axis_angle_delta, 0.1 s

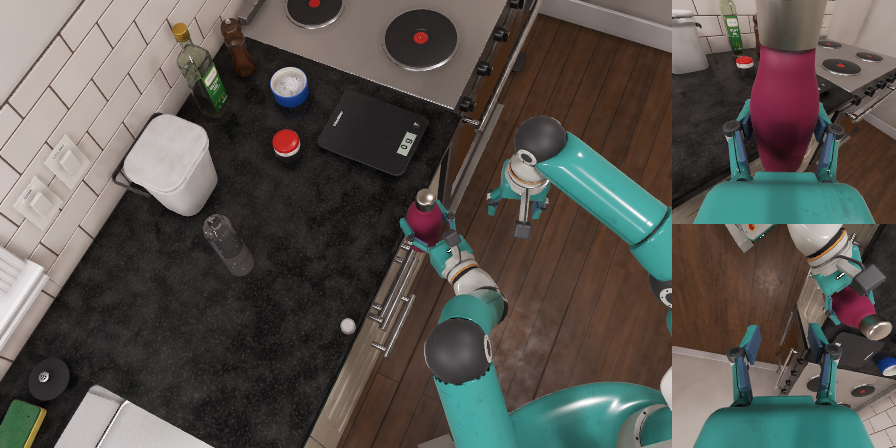R 511 1 267, 0 0 -100, 45 89 0, 61. L 616 129 121, 98 17 -14, 17 -99 0, 66. Camera 120 361 1342, 40 -5 -91, -32 -94 -9

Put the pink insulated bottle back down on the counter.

right position: -0.2 -0.7 0.2; rotation: 0.00 0.00 1.00 25.0
left position: 3.5 4.1 0.1; rotation: 0.00 0.02 1.00 2.0; gripper: 5.6
